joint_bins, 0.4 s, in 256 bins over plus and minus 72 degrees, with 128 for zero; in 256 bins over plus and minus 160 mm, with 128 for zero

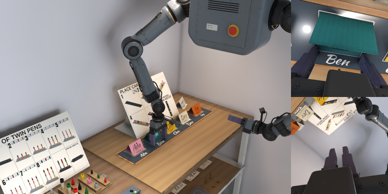R joints 8 40 -89 82 -1 47 -143, 129 -7 217, 1 100 0, -88 1 48, 16. L joints -49 33 -21 85 -7 -26 131, -42 332 28, 0 -5 -100, 100 -1 0, 94. Torso joints 786. Base. Camera -1274 -601 1004, 70 58 -42, 65 -76 1

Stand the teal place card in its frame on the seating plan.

128 128 128 128 128 128 128 43 119 127 124 147 144 112 121 255 127 128 128 128
